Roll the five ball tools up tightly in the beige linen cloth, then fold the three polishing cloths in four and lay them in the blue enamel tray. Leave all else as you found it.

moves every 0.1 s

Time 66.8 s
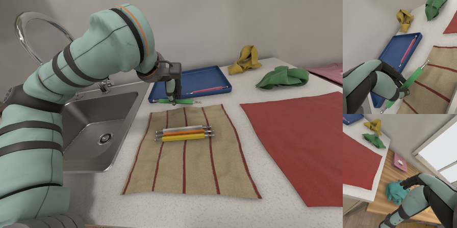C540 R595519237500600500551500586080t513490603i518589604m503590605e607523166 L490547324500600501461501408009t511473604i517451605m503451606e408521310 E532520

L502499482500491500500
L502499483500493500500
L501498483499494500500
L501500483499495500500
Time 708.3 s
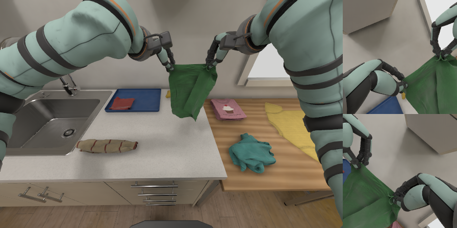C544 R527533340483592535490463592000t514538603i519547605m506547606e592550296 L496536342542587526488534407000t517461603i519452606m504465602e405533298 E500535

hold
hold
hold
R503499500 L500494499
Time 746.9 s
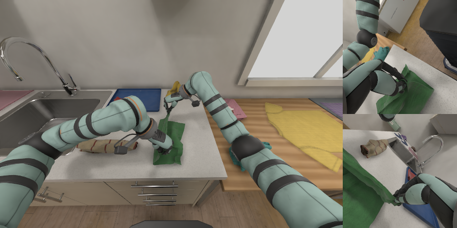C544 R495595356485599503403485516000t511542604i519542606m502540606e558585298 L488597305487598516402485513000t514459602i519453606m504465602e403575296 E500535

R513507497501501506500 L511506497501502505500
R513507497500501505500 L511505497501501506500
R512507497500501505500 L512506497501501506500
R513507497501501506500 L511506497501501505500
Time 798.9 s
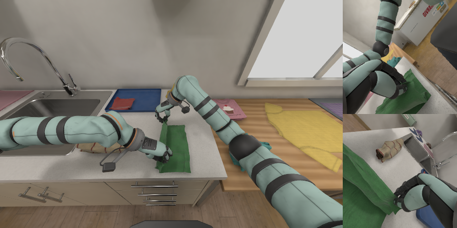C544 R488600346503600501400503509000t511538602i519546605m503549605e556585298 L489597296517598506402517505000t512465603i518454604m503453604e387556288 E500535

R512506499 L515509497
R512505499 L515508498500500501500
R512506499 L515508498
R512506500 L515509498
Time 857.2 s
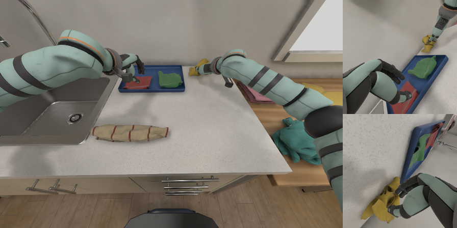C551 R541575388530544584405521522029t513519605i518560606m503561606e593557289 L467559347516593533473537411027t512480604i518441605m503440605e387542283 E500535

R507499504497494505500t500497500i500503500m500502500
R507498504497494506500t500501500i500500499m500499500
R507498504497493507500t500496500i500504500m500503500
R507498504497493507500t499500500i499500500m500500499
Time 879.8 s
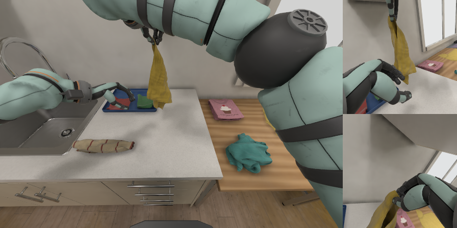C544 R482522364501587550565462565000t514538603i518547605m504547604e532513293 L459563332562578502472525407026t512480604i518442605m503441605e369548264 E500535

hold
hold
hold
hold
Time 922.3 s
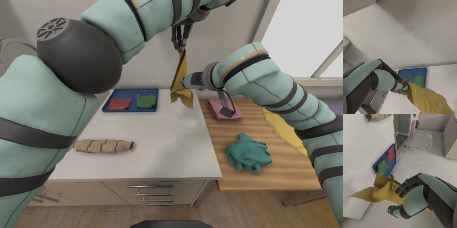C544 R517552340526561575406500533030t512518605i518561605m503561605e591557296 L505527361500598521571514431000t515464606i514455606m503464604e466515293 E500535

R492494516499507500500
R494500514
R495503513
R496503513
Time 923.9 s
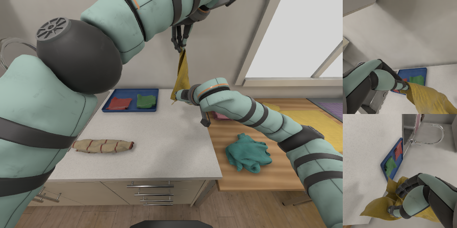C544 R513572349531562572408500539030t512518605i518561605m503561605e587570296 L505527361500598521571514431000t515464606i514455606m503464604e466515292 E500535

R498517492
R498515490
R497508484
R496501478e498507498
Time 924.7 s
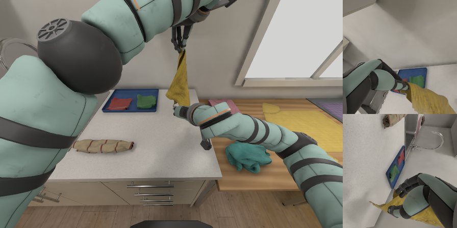C544 R511577334530562573408500539030t512518605i518561605m503561605e586576294 L505527362500598521571514431000t515464606i514455606m503464604e466515293 E500535

R497498486
R498498495
hold
hold
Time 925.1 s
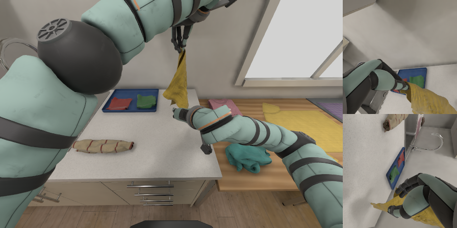C544 R510577332530562572408500539030t512518605i518561605m503561605e585576295 L505527362500598521571514431000t515464606i514455606m503464604e466515293 E500535

hold
hold
hold
hold
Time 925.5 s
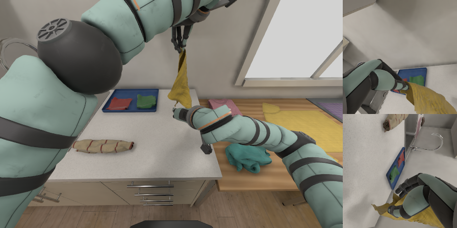C544 R510577332530562572408500539030t512518605i518561605m503561605e585576295 L505527361500598521571514431000t515464606i514455606m503464604e466515293 E500535

hold
hold
hold
hold
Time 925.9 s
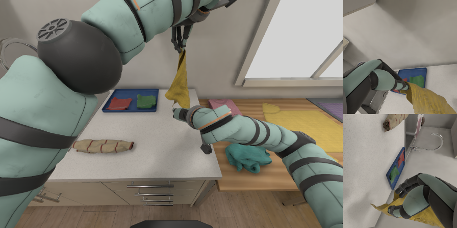C544 R510577332530562572408500539030t512518605i518561605m503561605e585576295 L505527361500598521571514431000t515464606i514455606m503464604e466515293 E500535

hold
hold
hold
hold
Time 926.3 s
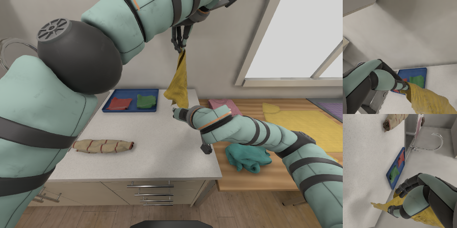C544 R510577332531562572408500539030t512518605i518561605m503561605e585576295 L505527361500598521571514431000t515464606i514455606m503464604e466515293 E500535

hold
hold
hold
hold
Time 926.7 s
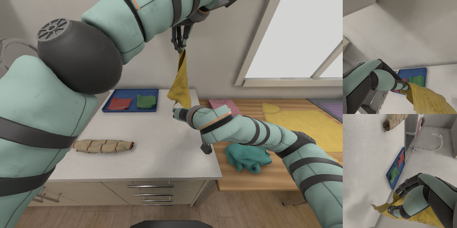C544 R510577332530562572408500539030t512518605i518561605m503561605e585576295 L505527361500598521571514431000t515464606i514455606m503464604e466515293 E500535

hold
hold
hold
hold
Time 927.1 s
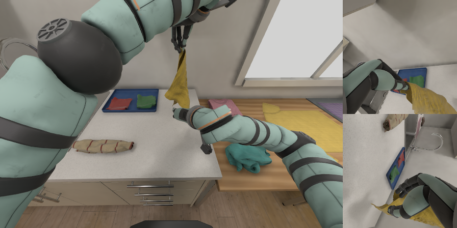C544 R510577332530562572408500539030t512518605i518561605m503561605e585576295 L505527361500598521571514431000t515464606i514455606m503464604e466515293 E500535

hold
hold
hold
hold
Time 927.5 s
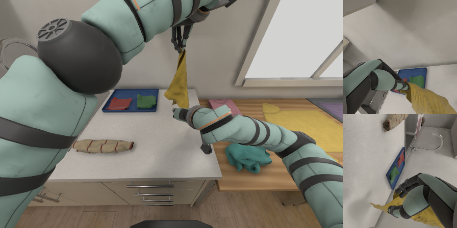C544 R510577332530562572408500539030t512518605i518561605m503561605e585576295 L505527361500598521571514431000t515464606i514455606m503464604e466515293 E500535

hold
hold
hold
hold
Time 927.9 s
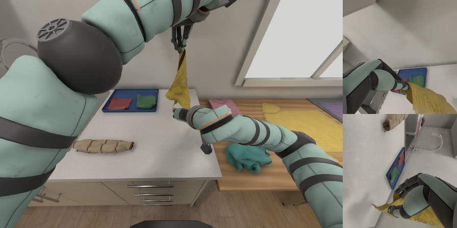C544 R510577332530562572408500539030t512518605i518561605m503561605e585576295 L505527361500598521571514431000t515464606i514455606m503464604e466515293 E500535

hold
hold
R491495501501505499500
R482491504502510499500
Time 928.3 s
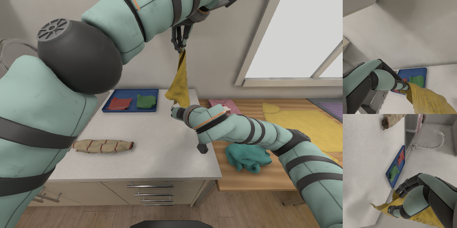C544 R508576333535561571410500544030t512518605i518561605m503561605e582575296 L505527361500598521571515431000t515464606i514455606m503464604e466515293 E500535

R478489505502511499500
R479489505502511498500t500499500i500501500m500501500
R480489505502511498500
R481489504503511499500
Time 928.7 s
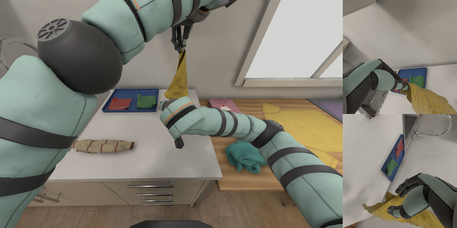C544 R500572335548558565419501559031t512518605i518562605m503562605e567571302 L505527361500598521571514431000t515464606i514455606m503464604e466515293 E500535

R481490504503511499500
R482489505503511499500
R484490508505513500500
R487492511507514502500
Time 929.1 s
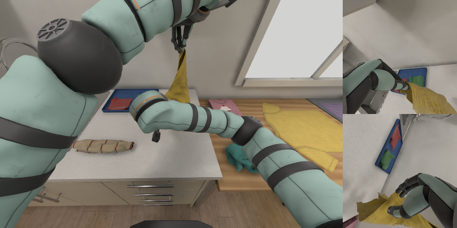C544 R493568339561554558432497573032t512517605i518562605m503562605e552569304 L505527361500598521571514431000t515464606i514455606m503464604e466515293 E500535

R489493513507514502500
R490493514507515502500
R490492513508515502500
R490492513509514502500
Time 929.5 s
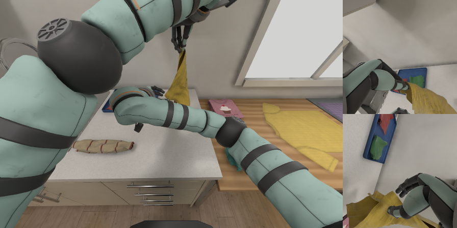C544 R489565346572550548451487586032t512517605i518562605m503562605e540568303 L505527361500598521571514431000t515464606i514455606m503464604e466515293 E500535

R491492514508514502500
R491492513507514502500
R495495507505508501500
hold
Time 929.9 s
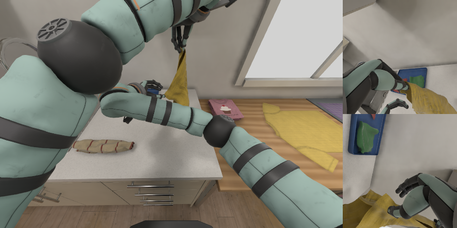C544 R486563351578548540466478592032t512517605i518562605m503562605e531565301 L505527361501598521571514431000t515464606i514455606m503464604e467515293 E500535

R501498498
R501498498
hold
hold
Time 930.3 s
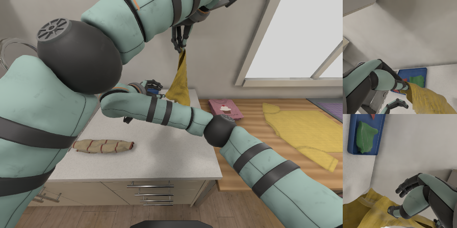C544 R486563351578548541466478591032t512517605i518562605m503562605e530565301 L505527361500598521571514431000t515464606i514455606m503464604e466515293 E500535

hold
hold
hold
hold
hold
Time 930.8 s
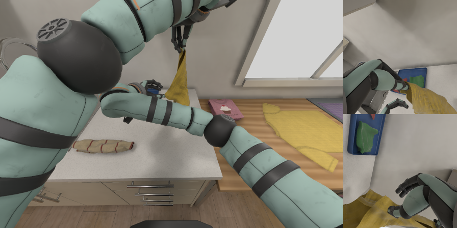C544 R486563351578548541466478591032t512517605i518562605m503562605e531565301 L505527361500598521571514431000t515464606i514455606m503464604e466515293 E500535

hold
hold
hold
hold
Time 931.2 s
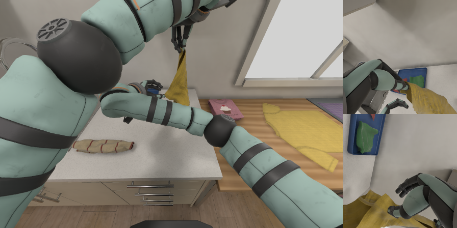C544 R486563351578548541466478591032t512517605i518562605m503562605e531565301 L505527361500598521571514431000t515464606i514455606m503464604e466515293 E500535

R503500500
R506502502
R506502503e508493504
R506502504
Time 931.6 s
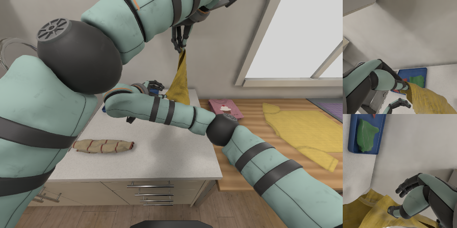C544 R488564352578548541466478591032t512517605i518562605m503562605e533564302 L505527361500598521571514431000t515464606i514455606m503464604e466515293 E500535

R507502503
R507503502
R507503502
R507503502
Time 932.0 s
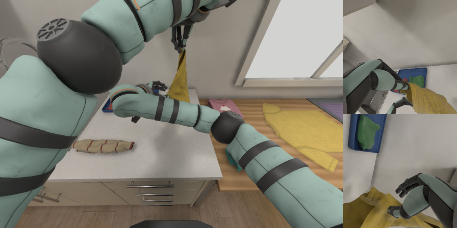C544 R491566354578548541466478591032t512517605i518562605m503562605e536564303 L505527361500598521571514431000t515464606i514455606m503464604e466515293 E500535

R507503502
R507502502
R504501500
hold
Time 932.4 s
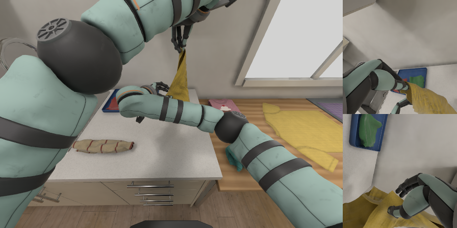C544 R494568355578548541465478591032t512517605i518562605m503562605e539564303 L505527361500598521571514431000t515464606i514455606m503464604e466515293 E500535

hold
Rt501502500i500498500m500498500
Rt501505499i500497499
Rt500503500i500498500m500498500
hold
Rt500504499i500497499m500498499
Rt500499500i500499500m500499500
Rt500503500i500498500m500498500
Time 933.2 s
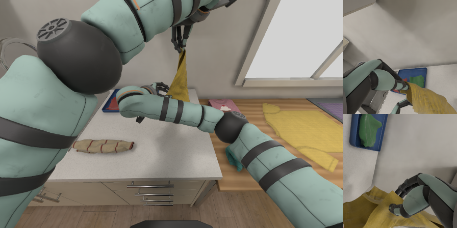C544 R494568355578548541466478591023t513522604i518558605m503558605e539564303 L505527361500598521571514431000t515464606i514455606m503464604e466515293 E500535

Rt500500501i500500501
Rt500499500m500499500
Rt500504499i500497499m500498499
Rt500502500i500497500m500498500
Rt500502500i500498500m500499500
Rt500505499i500497499m500499500
Rt500499500i500499500m500499500
Rt500502500i500498500
Rt500499501i500500501m500499501
Rm500499500
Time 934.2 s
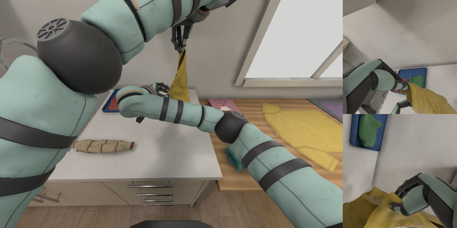C544 R494568355578548541466478591016t513526604i518554605m504555605e539564303 L505527361500598521571514431000t515464606i514455606m503464604e466515293 E500535

Rt500505499i500497499m500497499
Rt500503500i500496500m500496500
Rt500503499i500497499m500499500
Rt501506498i500496499m500498499
Rt501510497i500494498m500497499
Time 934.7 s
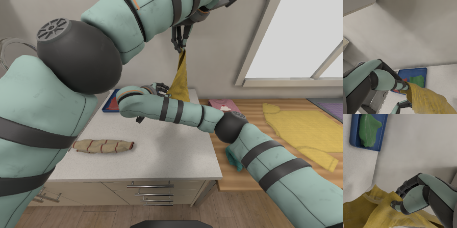C544 R494568355578548541466478591009t513529604i518550605m504552605e539564303 L505527361500598521571514431000t515464606i514455606m503464604e466515293 E500535

hold
Rt500505499
hold
Ri500496499m500498499
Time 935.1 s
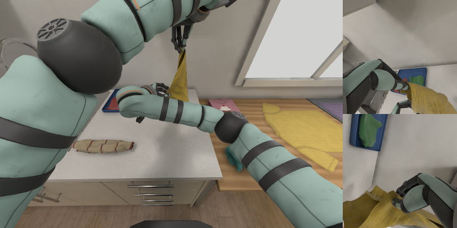C544 R494568355578548541466478591001t514535603i518547604m504550604e539564303 L505527361500598521571514431000t515464606i514455606m503464604e466515293 E500535

Rt500505498
hold
hold
hold
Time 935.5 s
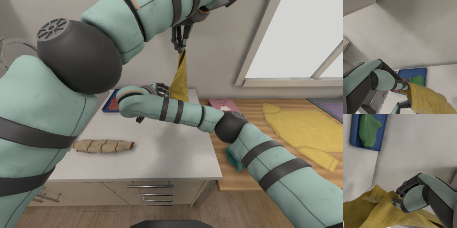C544 R494568355578548541466478591001t514535603i518547604m503549604e539564303 L505527361500598521571514431000t515464606i514455606m503464604e466515293 E500535

hold
hold
hold
R503498494499496499500 L500499498501507502500
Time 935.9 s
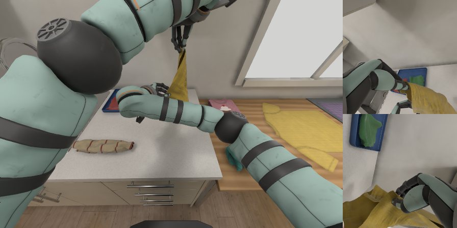C544 R494568355578548541466478591001t514535603i518547604m503549604e539564303 L505527361500598521571514431000t515464606i514455606m503464604e466515293 E500535

R505497490497491499500 L500500498502514504500
R505497488496489498500 L500499497503517505500
R505497488496489498500e520493504 L500499497503517505500
R505497489496490498500 L500499498502517504500
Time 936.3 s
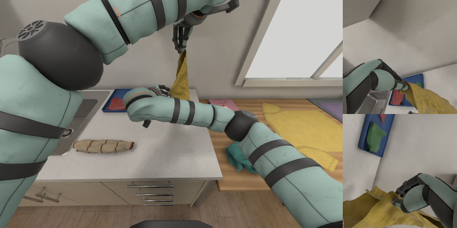C544 R496567351572548550451484586001t514535603i518547604m503549604e548563305 L505527361499597525551522417000t515464606i514455606m503464604e456516297 E500535

R505497489496490498500 L500500498502517504500
R505498489496490498500 L500500498502516505500
R505498489496490498500 L500500499502516505500
R505497489496489498500 L501499499502517504500
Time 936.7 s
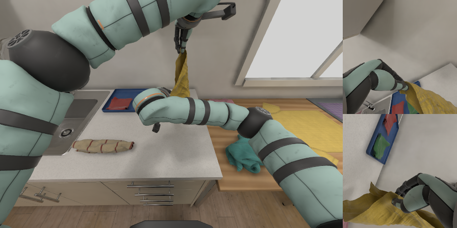C544 R498567347564549558437490577001t514535603i518547604m503549604e556561305 L506528361498596528526528408000t514464606i514455606m503464604e448519300 E500535

R505497489496489498500 L501499498502517504500
R505497489496490498500 L500500498503516505500
R505497489496490498500 L500500498503516505500
R505497489496490498500 L500499498502517504500
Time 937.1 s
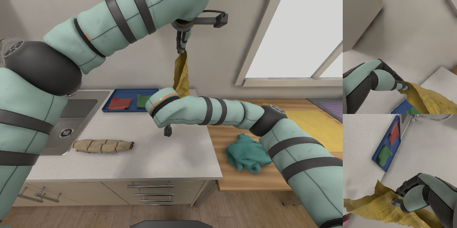C544 R500566343555551566425497566001t514535603i518547604m503549604e564560305 L506528361499594533500533406000t514464606i514456606m503464604e441522302 E500535

R506497489496490499500 L500500499502517504500
R507496488495490501500 L502502498501517505500
R508495487493491502500 L503503497499517506500
R509494486493492503500 L504504496499518506500
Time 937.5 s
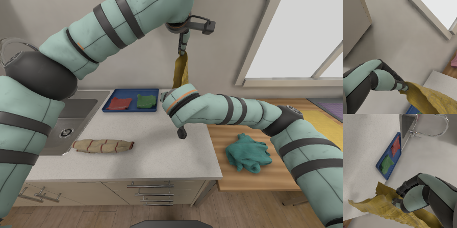C544 R502566339546556569416500555001t514535603i518547604m503549604e572559303 L507529361501594534476533409000t514464606i514456606m503464604e436526304 E500535

R509494486493492503500 L504503496499518506500
R508494486493492503500 L503504496499517506500
R508494486493492503500 L503503496500517506500
R508494486493492503500 L503504497499518506500
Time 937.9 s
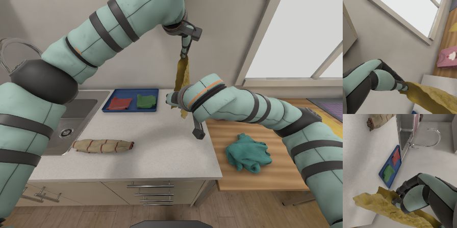C544 R505564333534565568410501543001t514535603i518547604m503549604e580558301 L508531360501594533449529419000t514464606i514456606m503464604e433530305 E500535

R508494487493492503500 L503504497499518506500
R508495487493492503500 L503504496499518505500
R508495486493492503500 L503503496499518505500
R508494486493492503500 L503503497500517506500
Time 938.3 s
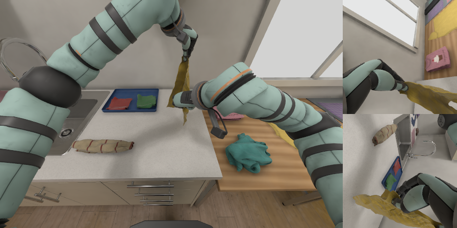C544 R509562326520574564405501530001t514535603i518547604m503549604e588558298 L510534359501595531424521438000t513464606i514456606m503463604e433533306 E500535

R508494487493492502500 L503504496499517506500
R506492487491493502500 L503506496497515504500
R503490488489495502500 L502507496495513502500
R502489488488496501500 L501508495494512502500
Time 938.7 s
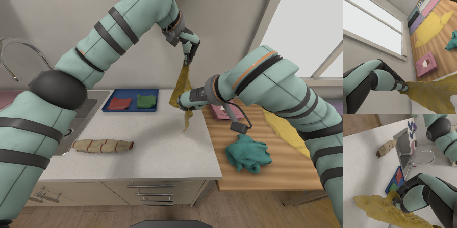C544 R511559321511583555402500519001t514535603i518547604m503549604e593556295 L512537358502596527411514457000t513464606i514456606m503463604e435535306 E500535

R502488488487496501500 L501508495493512502500
R502488488488496501500 L502508495493512502500
R503489488488496501500 L502508495494512502500
R503489488488495501500 L502508496494512502500
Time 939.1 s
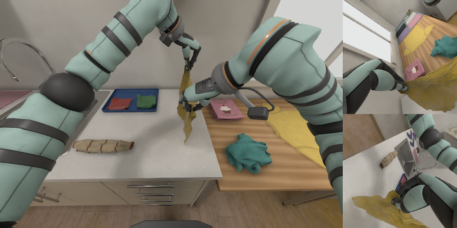C544 R513555315506592538401502513001t514535603i518547604m503549604e595551294 L513542356503599517404507474000t513464606i514456606m503463604e439537306 E500535

R502489488488495501500 L502508496493511502500
R502490488488496502500 L502507495493511502500
R502490488488496502500 L502507495494512502500
R502489487488496501500 L502508495494512502500
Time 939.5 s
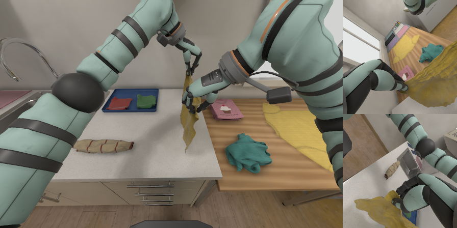C544 R514551309502598521400500505001t514535603i518547604m503549604e596547293 L514546354502600506400502491000t513464606i514456606m503463604e446537306 E500535

R502490488489496501500 L502508495494511502500
R501493493 L501504496
R500497497498499500500 L499500497499502500500
hold
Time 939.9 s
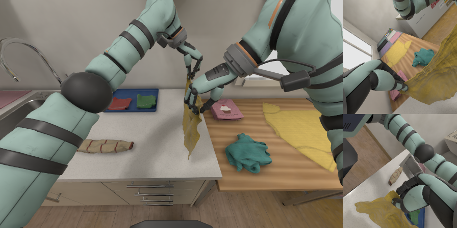C544 R514549306500599511400500502001t514535603i518547604m503549604e596546293 L515548353500600500400500502000t513464606i514456606m503463604e451536305 E500535

hold
hold
hold
hold
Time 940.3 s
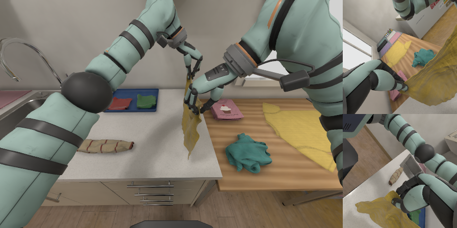C544 R514549306500599510400500501001t514535603i518547604m503549604e596546293 L515548353500600500400500502000t513464606i514456606m503463604e451536305 E500535

hold
hold
hold
hold
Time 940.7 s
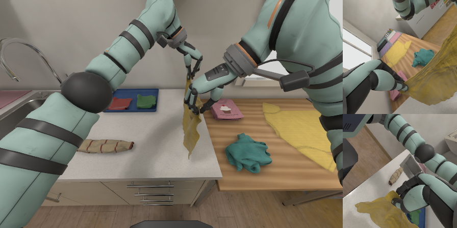C544 R514549306500599510400500501001t514535603i518547604m503549604e596546293 L515548353500600500400500502000t513464606i514456606m503463604e451536305 E500535

R499498499 L499498499
hold
hold
hold
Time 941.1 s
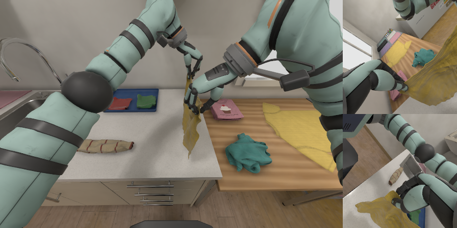C544 R514549306500599510400500501001t514535603i518547604m503549604e596546293 L515548353500600500400500502000t513464606i514456606m503463604e451535305 E500535

hold
hold
hold
hold
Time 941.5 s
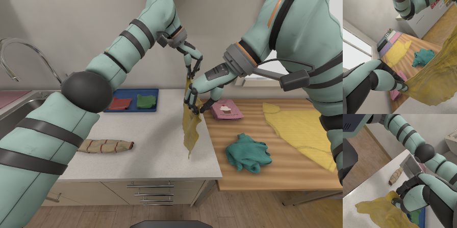C544 R514549306500599510400500501001t514535603i518547604m503549604e596546293 L515548353500600500400500502000t513464606i514456606m503463604e451535305 E500535

L500499498
R503500498 L503500499
R506501497e504507498 L506500500
R508501497 L507500500
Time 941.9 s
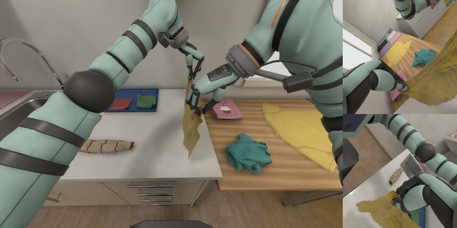C544 R516549306500599511400500501001t514535603i518547604m503549604e597547292 L517549354500600499400500502000t513464606i514456606m503463604e454535304 E500535

R508501498 L508501499
R508501497 L507501499
R507502497 L507500499
R507501497 L507500500
